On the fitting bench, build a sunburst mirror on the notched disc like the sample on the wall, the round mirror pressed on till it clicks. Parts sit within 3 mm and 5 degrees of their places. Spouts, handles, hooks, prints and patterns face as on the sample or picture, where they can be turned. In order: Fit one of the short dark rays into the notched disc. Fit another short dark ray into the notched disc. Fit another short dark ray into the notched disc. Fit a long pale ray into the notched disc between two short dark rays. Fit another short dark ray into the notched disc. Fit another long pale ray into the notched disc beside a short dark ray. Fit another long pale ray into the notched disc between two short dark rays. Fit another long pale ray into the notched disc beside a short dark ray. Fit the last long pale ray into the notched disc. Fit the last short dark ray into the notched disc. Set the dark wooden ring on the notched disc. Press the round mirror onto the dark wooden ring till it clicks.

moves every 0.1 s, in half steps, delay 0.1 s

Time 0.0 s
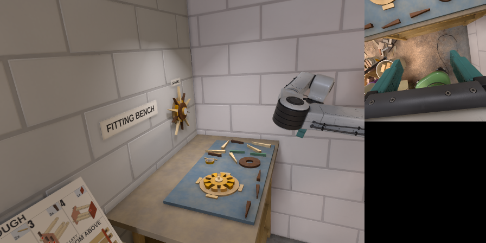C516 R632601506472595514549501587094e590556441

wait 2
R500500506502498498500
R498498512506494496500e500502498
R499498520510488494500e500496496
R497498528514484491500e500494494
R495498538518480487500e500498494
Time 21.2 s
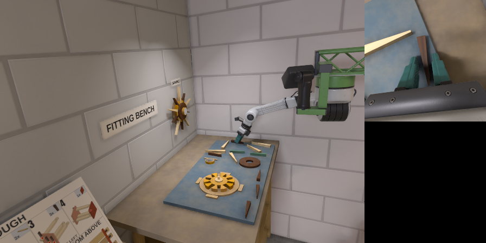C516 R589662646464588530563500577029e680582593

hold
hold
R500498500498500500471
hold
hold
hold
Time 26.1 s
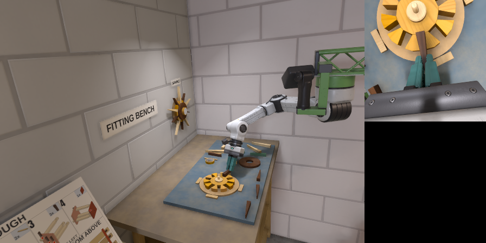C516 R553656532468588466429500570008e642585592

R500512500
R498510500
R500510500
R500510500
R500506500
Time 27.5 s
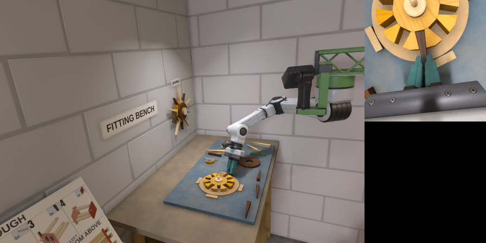C516 R554660532468588466429500570008e642588591

hold
hold
hold
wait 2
R504468494500498500500
R507442482498494500500
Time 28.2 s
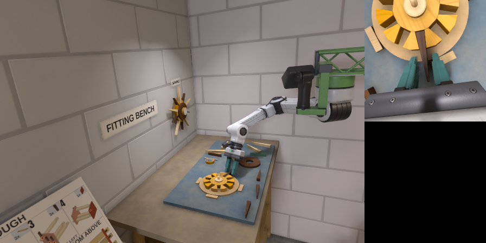C516 R554660532468588466429500570029e642588591

R522438455496486502500
R537452427494478504500
R547468410494476506500
R550484404492476506500
R552496402492474504500
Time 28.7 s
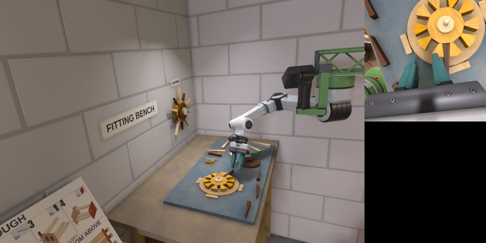C516 R561648518470586459420500559029e642582592

R550502402492474504500
R549510406492476504500
R547520414492478502500
R536532437494482502500
R521536461496486502500
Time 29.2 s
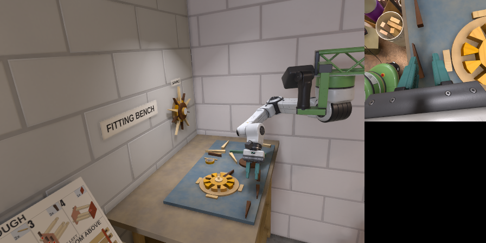C516 R574649493477582448408500540029e636588590

R509524484498492500500
R504510496
hold
hold
R500520500
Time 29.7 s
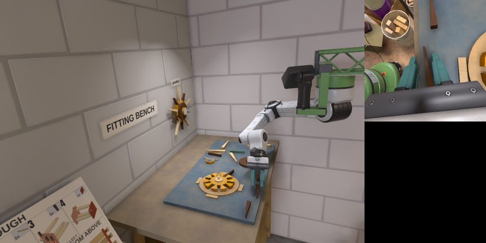C516 R577655488480581445406501534029e634593588

R500540500
R500538498
R502526500
hold
R500504500
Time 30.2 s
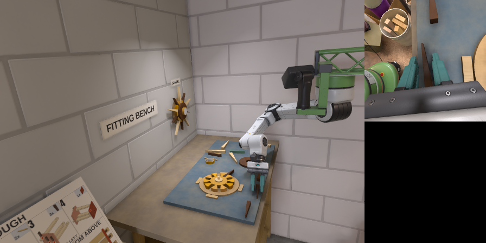C516 R577662488480581445406500534029e634597587

hold
hold
R500498500500498500471
hold
hold
hold
